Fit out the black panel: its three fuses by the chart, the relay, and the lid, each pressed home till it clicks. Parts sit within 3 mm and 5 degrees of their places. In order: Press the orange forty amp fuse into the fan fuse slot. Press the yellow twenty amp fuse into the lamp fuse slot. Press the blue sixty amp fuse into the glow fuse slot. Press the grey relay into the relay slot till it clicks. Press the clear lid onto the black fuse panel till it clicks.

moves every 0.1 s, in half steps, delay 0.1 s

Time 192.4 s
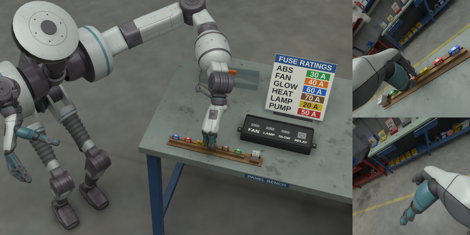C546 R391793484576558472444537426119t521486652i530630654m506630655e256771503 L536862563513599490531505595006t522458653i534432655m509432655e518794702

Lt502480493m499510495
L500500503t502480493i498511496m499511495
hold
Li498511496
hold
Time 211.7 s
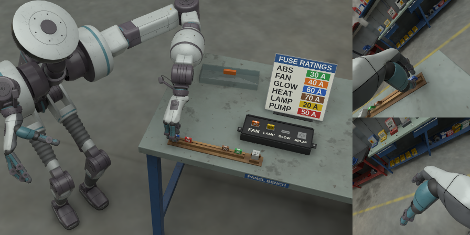C546 R391793484576558472444537426119t521486652i530630654m506630655e256770503 L498863576512599490532505595018t521460653i533422654m509422654e511807718

Lt500495500i500504500m500504500
Lt500495500i500504500m500504500
Lt500495500i500504500m500504500
Lt500495500i500505500m500504500
L500498500t500499499i500501500m500499500
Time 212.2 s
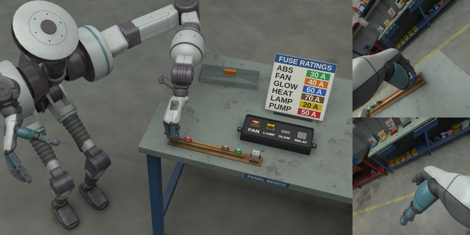C546 R391793484576558472444537426119t521486652i530630654m506630655e256770503 L497863576512599490532505595007t521455654i533427655m509427654e511807718

L500492500t501491497i499503499m500503499
L502482501t502483494i499507497m499507497
L503464500t503478492i498510496m499510495
L507450500e500494497
L530436500t502479492i498510496m499510495e501494496
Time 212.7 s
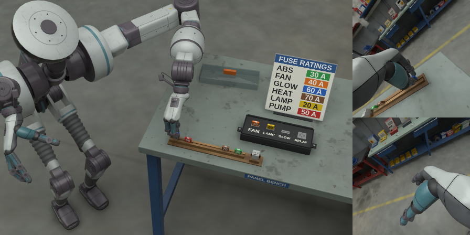C546 R391793484576558472444537426119t521486652i530630654m506630655e256770503 L498857576512599490532506595004t521452653i533429654m509428654e511806719

L556434502
L585454503
L601480505
L608496505
L609502504
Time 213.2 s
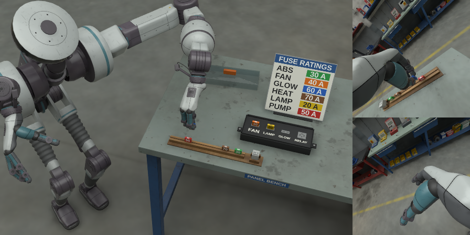C546 R391793484576558472444537426119t521486652i530630654m506630655e256771503 L517846577512599490532506594004t521452653i533429654m508428654e511805718

L609502504
L609502504
L608502505
L608502505501498498500
L608502505
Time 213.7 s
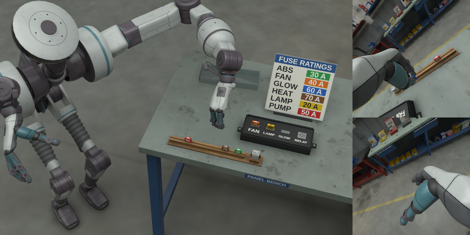C546 R391793484576558472444537426119t521486652i530630654m506630655e256771503 L546846578512599490532506595004t521452653i533429654m508428654e513800714

L608502502e517476460
L609502504501500498500e519478454
L608502505e518478451
L608502505e520480445
L608502505
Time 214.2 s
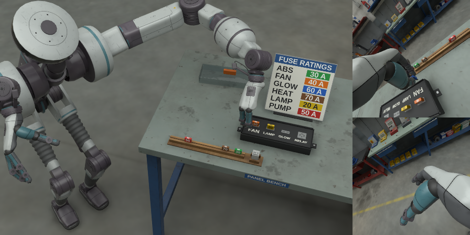C546 R391793484576558472444537426119t521486652i530630654m506630655e256771503 L575846578512599490532506595004t521452653i533429654m508428654e517794703

L609502504
L609502504
L609506504501498498500
L602512506
L579522504
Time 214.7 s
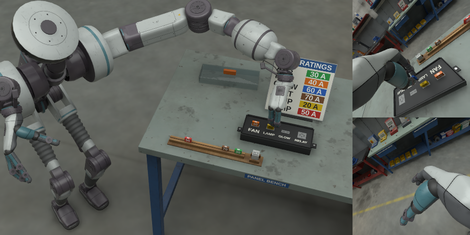C546 R391793484576558472444537426119t521486652i530630654m506630655e256771503 L603847579512599490531506595004t521452653i533429654m508428654e523790683

L550532502
L523530502
L508522503
L502512501
L500504500
